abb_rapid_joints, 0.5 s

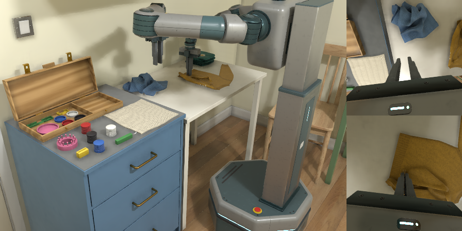R joints 80 25 -100 93 -100 76 -28, 611 -97 780, 0 0 -100, -99 -13 0, 3. L joints 99 54 -98 116 94 -88 62, 537 288 972, 0 0 -100, 0 -100 0, 26. Torso joints 690. Base. Camera -596 1575 1548, 55 -69 -46, -78 -63 1
T_ROB_R: MoveAbsJ [80.0,25.1,-100.4,92.6,-100.0,75.8,-28.0], vmax, fine, tool0;
T_ROB_R: g_MoveTo 3.2;
T_ROB_L: MoveAbsJ [99.3,54.0,-97.6,116.4,94.4,-87.6,61.8], vmax, fine, tool0;
T_ROB_L: g_MoveTo 25.7;
Set_torso [689.5];
Set_base [0.0,0.0,0.0];

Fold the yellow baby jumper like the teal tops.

T_ROB_R: MoveAbsJ [80.8,24.2,-100.0,90.6,-99.2,76.6,-29.7], vmax, fine, tool0;
T_ROB_R: g_MoveTo 32.2;
Set_base [0.1,0.0,0.0];
